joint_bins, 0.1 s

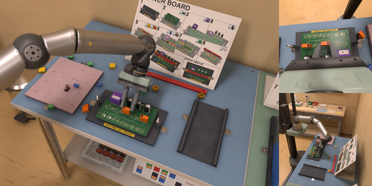R joints 21 69 -34 45 6 99 -45, 500 -393 42, -61 -2 -79, -2 100 0, 28. Torso joints 504. Base. Camera -4 -616 760, 61 22 -76, 40 -91 6

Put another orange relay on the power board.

128 128 128 128 128 128 128 0 128 128 128 128
